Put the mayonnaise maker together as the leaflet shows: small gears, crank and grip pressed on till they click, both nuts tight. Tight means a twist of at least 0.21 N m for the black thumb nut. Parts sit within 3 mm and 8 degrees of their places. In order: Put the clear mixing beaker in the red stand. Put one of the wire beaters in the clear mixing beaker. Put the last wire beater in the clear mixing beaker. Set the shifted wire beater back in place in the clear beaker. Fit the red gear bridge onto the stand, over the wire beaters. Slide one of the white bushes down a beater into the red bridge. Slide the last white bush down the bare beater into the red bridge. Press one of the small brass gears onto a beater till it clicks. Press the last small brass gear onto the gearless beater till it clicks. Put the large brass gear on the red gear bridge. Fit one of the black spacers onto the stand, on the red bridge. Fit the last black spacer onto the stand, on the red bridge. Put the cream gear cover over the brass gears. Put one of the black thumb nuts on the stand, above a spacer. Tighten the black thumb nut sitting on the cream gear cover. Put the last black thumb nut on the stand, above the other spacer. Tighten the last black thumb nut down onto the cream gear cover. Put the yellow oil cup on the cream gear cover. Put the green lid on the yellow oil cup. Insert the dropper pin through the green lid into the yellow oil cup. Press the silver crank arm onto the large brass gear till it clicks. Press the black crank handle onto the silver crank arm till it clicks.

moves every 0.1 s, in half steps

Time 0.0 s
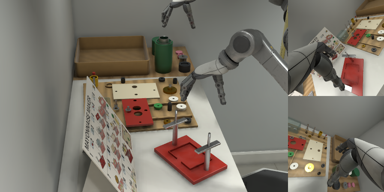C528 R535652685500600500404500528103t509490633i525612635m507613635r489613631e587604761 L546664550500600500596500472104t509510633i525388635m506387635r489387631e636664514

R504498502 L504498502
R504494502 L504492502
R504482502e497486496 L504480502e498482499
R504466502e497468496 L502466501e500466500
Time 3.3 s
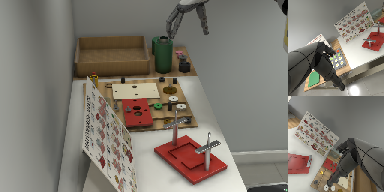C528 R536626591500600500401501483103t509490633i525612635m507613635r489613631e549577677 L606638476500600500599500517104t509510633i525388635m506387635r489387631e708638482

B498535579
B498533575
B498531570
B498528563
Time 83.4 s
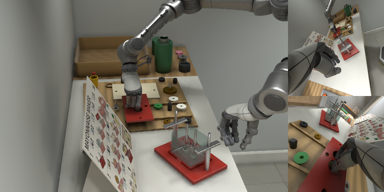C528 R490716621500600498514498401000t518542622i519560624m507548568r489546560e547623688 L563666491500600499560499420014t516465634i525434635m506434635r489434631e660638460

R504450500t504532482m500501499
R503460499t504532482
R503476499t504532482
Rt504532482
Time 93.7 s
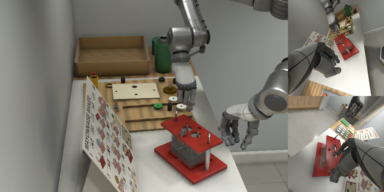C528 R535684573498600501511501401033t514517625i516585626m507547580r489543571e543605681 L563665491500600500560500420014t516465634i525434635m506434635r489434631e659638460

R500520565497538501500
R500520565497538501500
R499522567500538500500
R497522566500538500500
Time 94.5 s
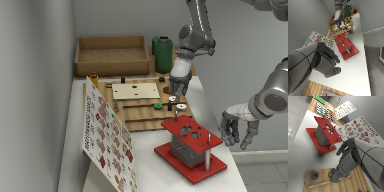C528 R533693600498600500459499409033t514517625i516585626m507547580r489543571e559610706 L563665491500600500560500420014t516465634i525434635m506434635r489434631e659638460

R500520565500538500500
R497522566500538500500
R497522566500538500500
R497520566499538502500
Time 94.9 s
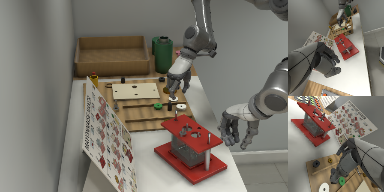C528 R532698616498600500432499426033t514517625i516585626m507547580r489543571e565609713 L563665491500600500560500420014t516465634i525434635m506434635r489434631e659638460

R498520564499538502500
R497522566500540500500
R499522567500540500500
R499522567500540500500
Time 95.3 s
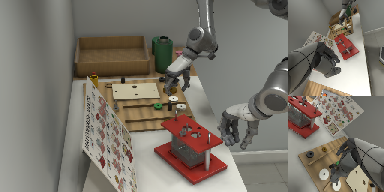C528 R531703630498600500414498449033t514517625i516585626m507547580r489543571e571607717 L563665491500600499560500420014t516465634i525434635m506434635r489434631e659638460

R498524564500538500500e508490506
R498526564500538500500e506494505
R498530560500536500500
R500536556500532500500
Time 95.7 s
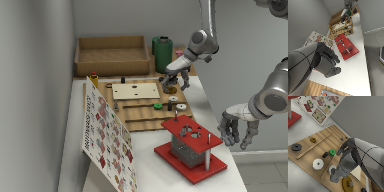C528 R530708642498600499404498472033t514517625i516585626m507547580r489543571e573605719 L563665491500600499560500420014t516465634i525434635m506434635r489434631e659638460

R500536538502522501500
R501530521502512501500
R502518510
R504504502500502500500
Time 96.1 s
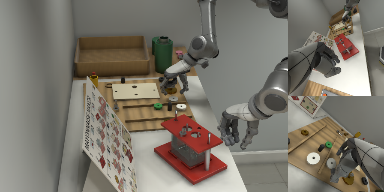C528 R529715649498600500401498485033t514517625i516585626m507547580r489543571e573609719 L563665491500600499560499420014t516465634i525434635m506434635r489434631e659638460

hold
hold
R503498499
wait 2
R504498497
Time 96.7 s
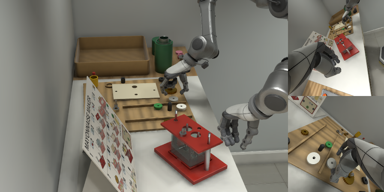C528 R530715649498600500401498486033t514517625i516585626m507547580r489543571e573609719 L563665491500600499560499420014t516465634i525434635m506434635r489434631e659638460

hold
hold
hold
R500514500501500498500
R498530499
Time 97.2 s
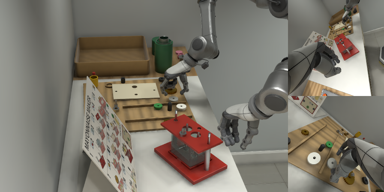C528 R530717649499600500401499486033t514517625i516585626m507547580r489543571e572611719 L563665491500600499560499420014t516465634i525434635m506434635r489434631e659638460

R498534499
R501528498
R503514499500498500500
R504504500
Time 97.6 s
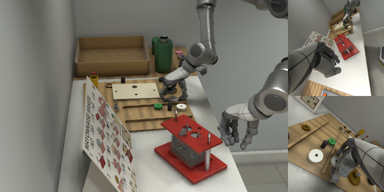C528 R529723648499600500401499485033t514517625i516585626m507547580r489543571e571616719 L563665491500600499560499420014t516465634i525434635m506434635r489434631e659638460

R504498502500500500500
hold
Rt501501498i500498498
Rt501505497i500495497
hold
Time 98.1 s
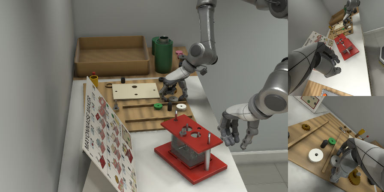C528 R529723649499600500401499485030t514518623i516583625m507547580r489543571e572616719 L563665491500600499560499420014t516465634i525434635m506434635r489434631e659638460

Ri500496499
Ri500495500
Ri501495500
Rt500502500i500495500
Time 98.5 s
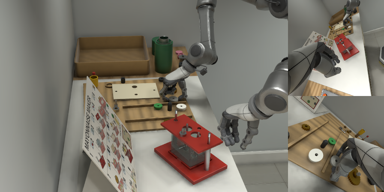C528 R529723649499600500401499485024t515521622i517577624m507547580r489543571e572616719 L563665491500600499560499420014t516465634i525434635m506434635r489434631e659638460

Rt501503500i501495500
Rt500499500i500499500
Rt500505499i501495498m500500499r500500499
Rt501510498i502490496m500500496r500500497
Rt501514497i502487495
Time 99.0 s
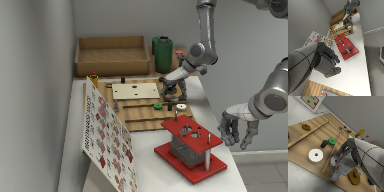C528 R529723649499600500401499485022t515522622i518574623m507547578r489543570e572616719 L563665491500600499560499420014t516465634i525434635m506434635r489434631e659638460

Rt501513497m500500497r500500497
Rt501514497i502486495m500500497r500500497
Rt501514497m500500497r500500497
Rt501514497m500500497r500501497
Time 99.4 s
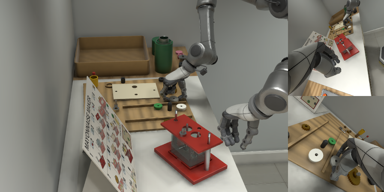C528 R529723649499600500401499485021t515523622i518573623m507547574r489543566e572616719 L563665491500600499560499420014t516465634i525434635m506434635r489434631e659638460

Rt501514498m500500497r500501497
R503494499t501514498m500500497r500501497
R503474495t501514497m500500497r500501497
R500454487500498500500t501514497m500501497
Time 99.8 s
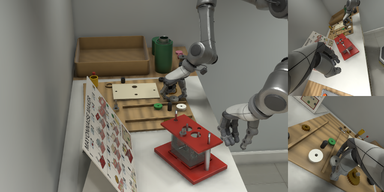C528 R529721648499600500401499485021t515523622i518573623m507547570r489545562e572615719 L563665491500600499560499420014t516465634i525434635m506434635r489434631e659638460

R498442461500496500500t501514497r500501499
R494438434500492500500t501514497r500502499
R490442411500490500500t501514497i502487496m500501499
R488448401502488501500t501514497
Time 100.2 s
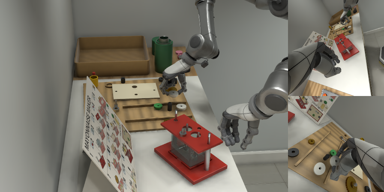C528 R527709636500600500402499481021t515523622i517573623m507548568r489547560e569613716 L563665491500600499560499420014t516465634i525434635m506434635r489434631e659638460

R489454397502486501500t501514497e450534453
R489456395500486500500t501514497
R491456396500488500500t501514497i502486495
R496454396499488502500t501514497
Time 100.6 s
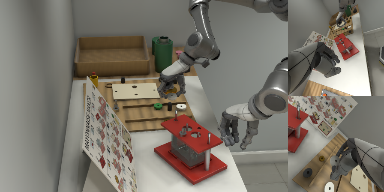C528 R524700614500600500404500471021t515524622i517574623m507549567r489547560e558620706 L563665491500600499560499420014t516465634i525434635m506434635r489434631e659638460

R500454396499486502500t501514497
R504454398500486500500t501514497
R511452397500488500500t501514497e451516418
R517452398499488502500t501514497
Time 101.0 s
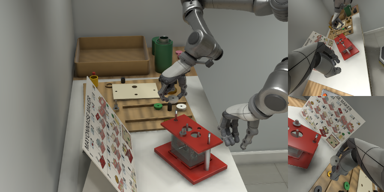C528 R525691592500600500407500462021t515524622i517574623m507549567r489547560e548625691 L563665491500600499560499420014t516465634i525434635m506434635r489434631e659638460

R522452398499486502500t501514497
R526452403500486500500t501514497
R532450404500488500500t501514497
R538452405500488500500t501514497e469494405
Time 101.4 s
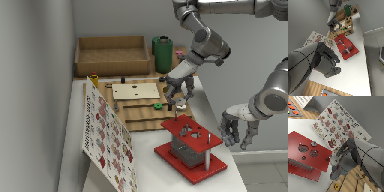C528 R530681571500600500411500454021t515524622i517574623m507549567r489547560e540627672 L563665491500600499560499420014t516465634i525434635m506434635r489434631e659638460

R543456405500486500500t501514497
R542464407500486500500t501514497
R539488417497488501500t501514497
R533514429497492501500t501514497
